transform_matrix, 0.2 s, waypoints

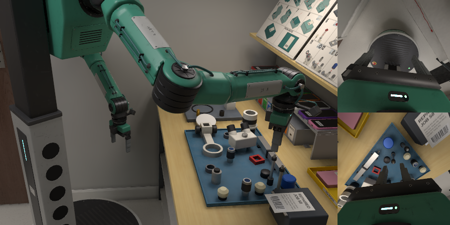R 346 -704 960, -1 0 -100, -95 -31 1, 36. L 269 46 652, 0 0 -100, 0 -100 0, 110. Base. Camera -518 -1132 1494, 62 66 -43, 73 -68 2
right matrix: 0.312 -0.950 -0.014 0.346 -0.950 -0.312 -0.002 -0.704 -0.003 0.014 -1.000 0.960; gripper: 0.036
left matrix: 1.000 0.001 -0.002 0.269 0.001 -1.000 0.002 0.046 -0.002 -0.002 -1.000 0.652; gripper: 0.110
base: 0.000 0.000 0.000

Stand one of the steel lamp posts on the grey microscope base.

right matrix: 0.314 -0.949 -0.016 0.345 -0.949 -0.314 -0.006 -0.706 0.001 0.018 -1.000 0.946
left matrix: 1.000 0.001 -0.001 0.268 0.001 -1.000 0.001 0.045 -0.001 -0.001 -1.000 0.651
